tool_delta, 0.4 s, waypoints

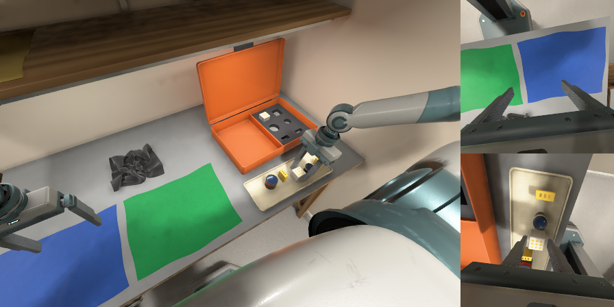R 270 631 397, -23 97 -12, 49 1 -87, 54. L -418 514 139, 0 100 0, -88 0 -47, 128. Base. Head -28 52. Camera 1473, 0 79 61, 100 0 0

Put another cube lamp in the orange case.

R500500500500500500492 B500500500
